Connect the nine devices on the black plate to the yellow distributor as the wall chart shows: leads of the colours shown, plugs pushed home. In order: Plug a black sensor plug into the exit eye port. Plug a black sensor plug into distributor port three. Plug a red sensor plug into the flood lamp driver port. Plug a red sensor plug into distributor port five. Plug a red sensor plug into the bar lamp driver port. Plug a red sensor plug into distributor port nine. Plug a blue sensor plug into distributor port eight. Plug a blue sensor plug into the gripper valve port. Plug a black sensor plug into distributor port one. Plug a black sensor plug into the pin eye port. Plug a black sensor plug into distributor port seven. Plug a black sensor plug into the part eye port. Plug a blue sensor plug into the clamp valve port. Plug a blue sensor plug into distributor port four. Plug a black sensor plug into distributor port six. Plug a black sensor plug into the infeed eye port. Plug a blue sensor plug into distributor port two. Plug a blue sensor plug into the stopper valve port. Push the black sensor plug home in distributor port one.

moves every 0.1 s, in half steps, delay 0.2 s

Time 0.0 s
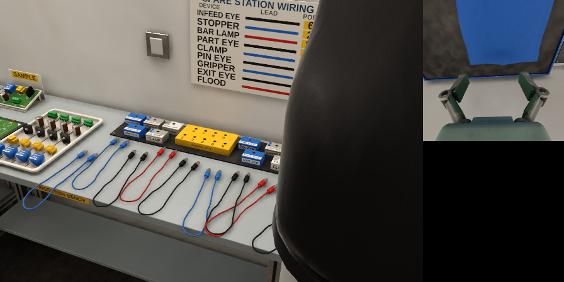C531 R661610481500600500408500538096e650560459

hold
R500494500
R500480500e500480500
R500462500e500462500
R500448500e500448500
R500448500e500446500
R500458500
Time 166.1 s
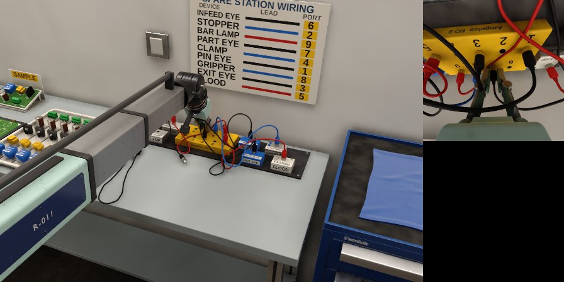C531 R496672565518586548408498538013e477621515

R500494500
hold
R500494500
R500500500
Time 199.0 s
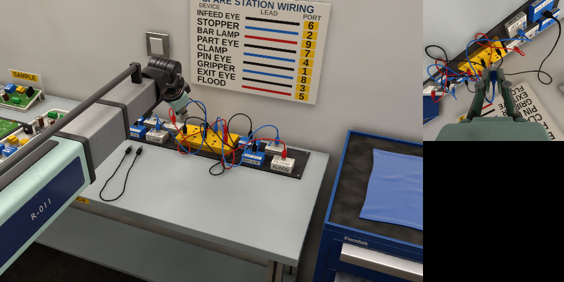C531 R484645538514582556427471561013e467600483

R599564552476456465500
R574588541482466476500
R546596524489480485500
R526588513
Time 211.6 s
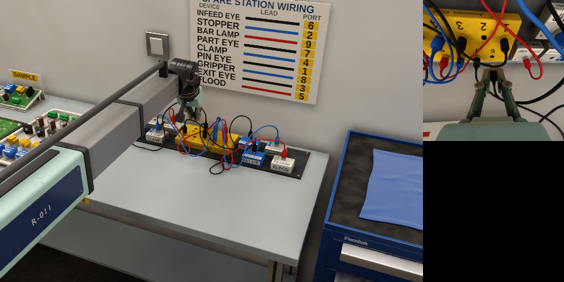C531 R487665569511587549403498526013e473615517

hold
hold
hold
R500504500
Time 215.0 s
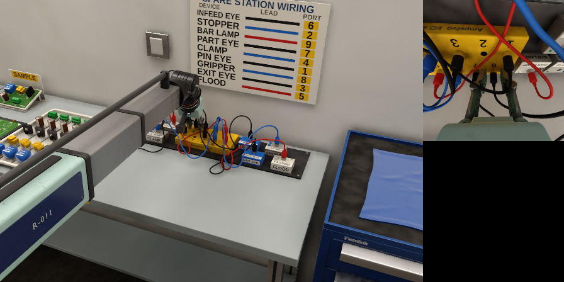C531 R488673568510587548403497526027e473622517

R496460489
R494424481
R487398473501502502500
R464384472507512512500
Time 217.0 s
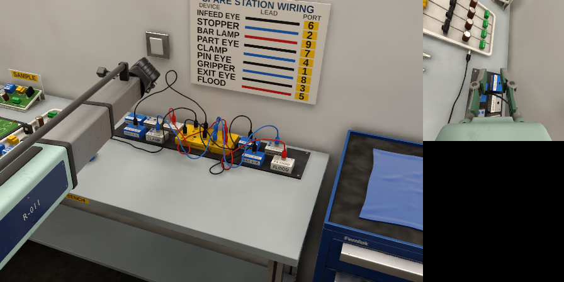C531 R419650567442560555527451583027e447615512

R427576505440512561500
R453586502455506542500
R473582501471504526500
R488564500
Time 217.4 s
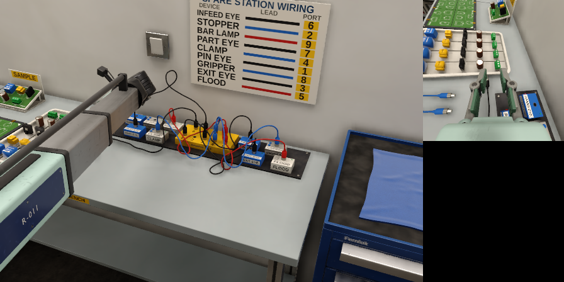C531 R406660568425551542544492589027e444628520

R495544498
hold
hold
R500504500
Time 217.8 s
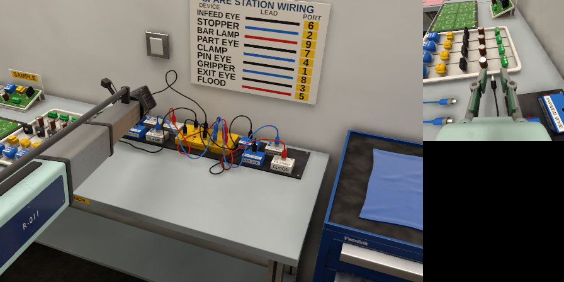C531 R404669568423550539545500589027e444637521

hold
hold
hold
R500512500
R500522500500498500500
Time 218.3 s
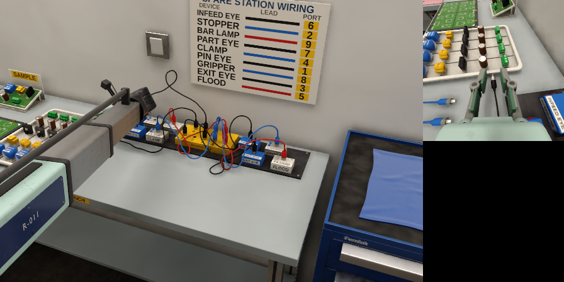C531 R404669568423550539545500589027e444637521

R500536500
R502544499498496501500
R502548499
R502548499
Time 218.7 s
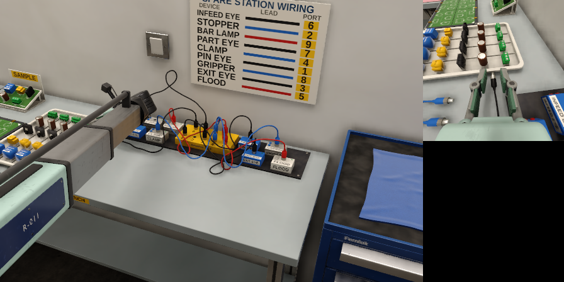C531 R404674568422550538544500590027e444641522

R499540498
R499532498
R500518500
hold
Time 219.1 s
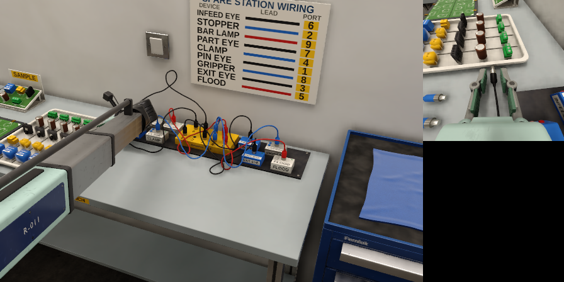C531 R404681568422550537543501590027e445647522

hold
hold
R500500500500500500472
hold
hold
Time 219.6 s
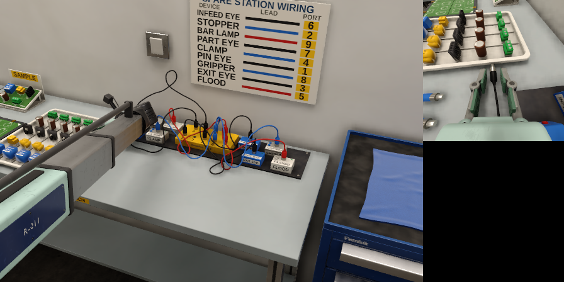C531 R404682568422550537543501590027e445648523

hold
hold
hold
hold
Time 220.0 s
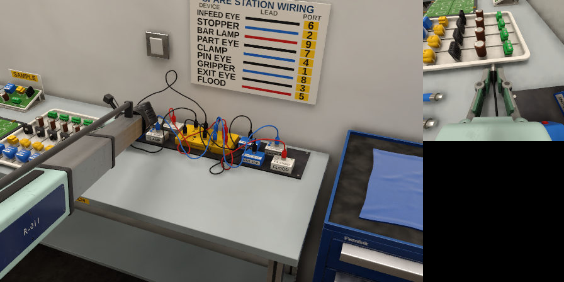C531 R404682568422550537543501590013e445648523

hold
R507484496
R517466493
R520432491499496494500
R518404492493492483500
R513388495485480462500
R513386499477468439500
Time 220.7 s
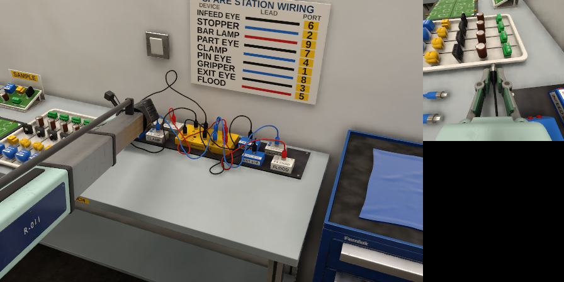C531 R407675567422551537543500590013e446639522

R519394510474460423500
R529402523475458411500
R543416543479456406500
R555430561484456403500
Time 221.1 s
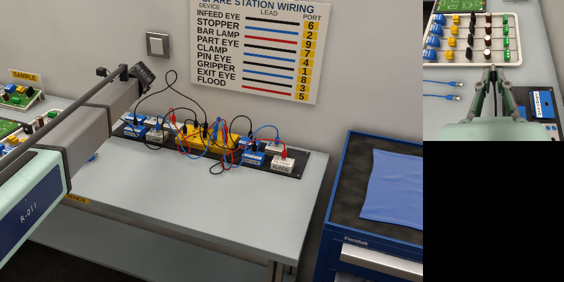C531 R409658567438577518527499596013e439610534

R564452576491456404500
R569474585498456402500
R570500587507456402500
R567524586512456404500
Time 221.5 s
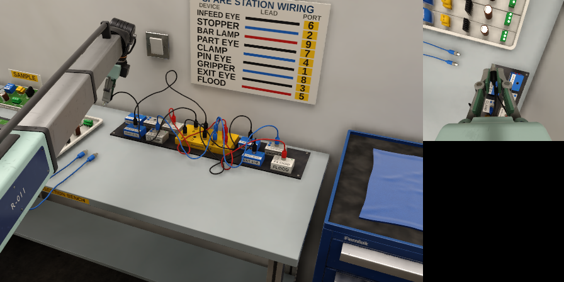C531 R418648576482598501503500600013e424593553

R557552571517458412500
R543574556518462426500
R525586536514472448500
R514584520508484470500
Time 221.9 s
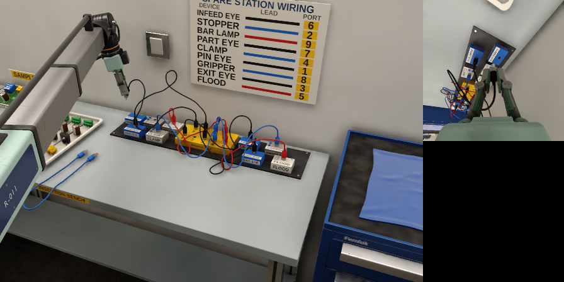C531 R428652589531595508479498598013e409601559

R505566509
R502546503
R501524502
R500512500
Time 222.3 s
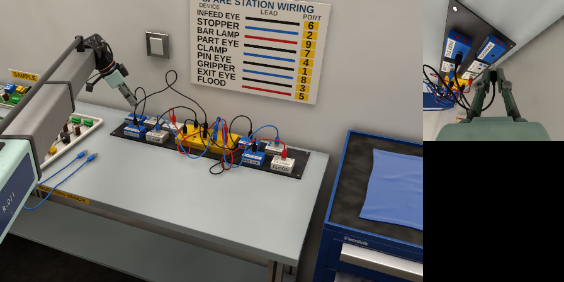C531 R431664592546587516470498595013e405614558

hold
hold
hold
hold
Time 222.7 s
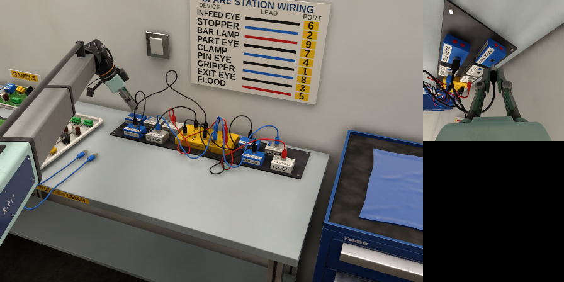C531 R431666592546587516470498595013e405616558

R499504498501500497500
R499506498500500496500
R499512498
R500514500
R500516500499500498500
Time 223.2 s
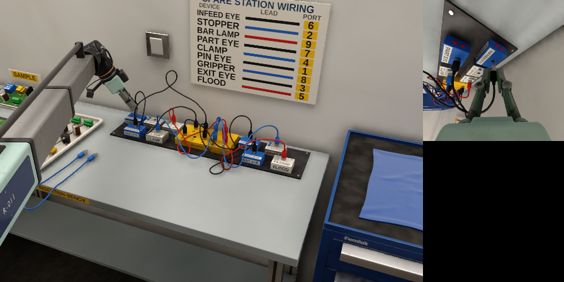C531 R430667592547587516470499595013e404617558

R500516500
R500518500
R500522500
R500526500
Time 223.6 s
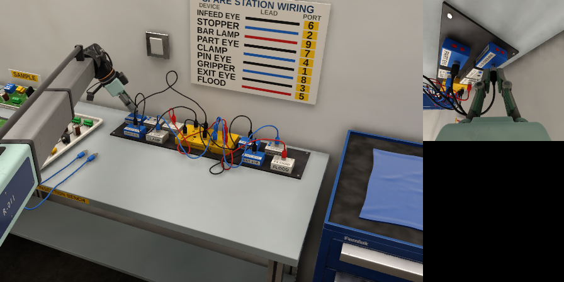C531 R430670592548586516470499595013e404619558

R500530500
R500530500
R501530502
hold
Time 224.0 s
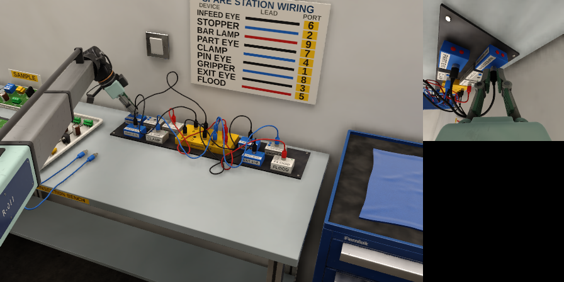C531 R430671592549586517470499595013e403622558

R500520500
R500512500
R500504500
R500500500
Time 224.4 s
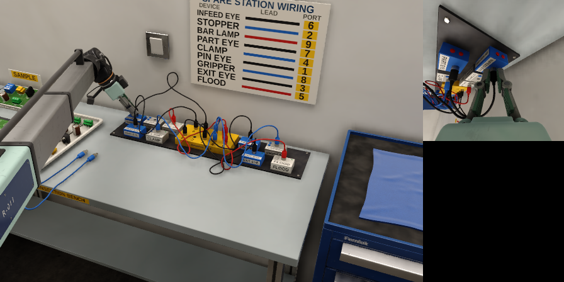C531 R430672592549586516470499595013e403622558

R500496500
hold
hold
R500502500
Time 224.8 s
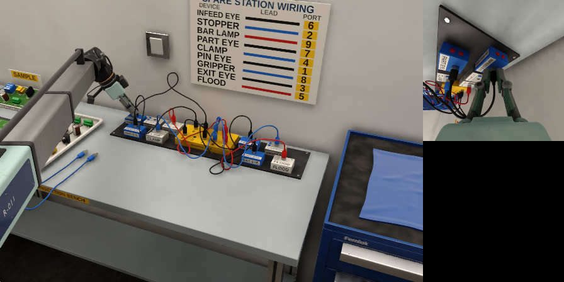C531 R431672592548586516470499595013e404621558

R500508500
hold
hold
hold
R500508500498500501514
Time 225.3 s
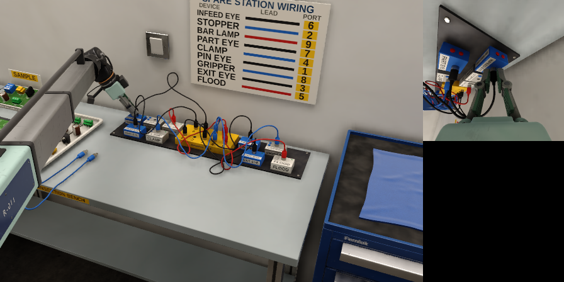C531 R431672592548586516470499595013e404622558

hold
hold
R500508500
hold
hold
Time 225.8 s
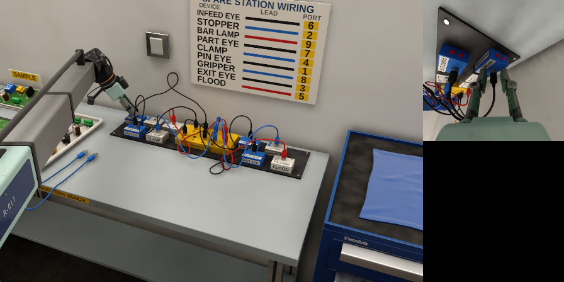C531 R431673592548586515470500595027e404622558

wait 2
R495482498
R489460497
R480424493
R473396490499496498500
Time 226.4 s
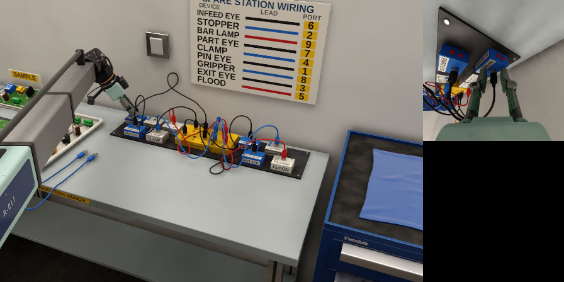C531 R430672592548586515470500595027e403620558

R469382481492474493500
R465384471480448486500
R465406458470424476500
R469430449464408470500
